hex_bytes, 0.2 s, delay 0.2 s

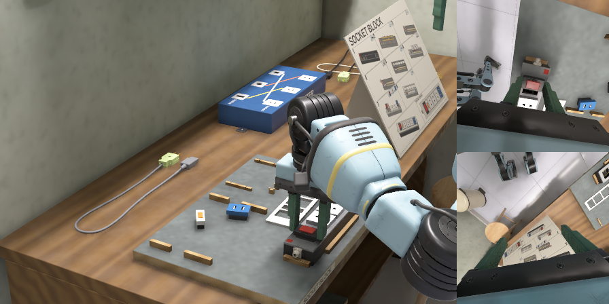R 475 408 1512, 0 100 0, -85 0 -52, 110. L 134 662 1109, -1 100 2, -86 -2 51, 41. Base. Camera 733, 0 42 91, 100 0 0

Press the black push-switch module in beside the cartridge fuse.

8008008008008008000008008017E38067FD7FFBCE800800800
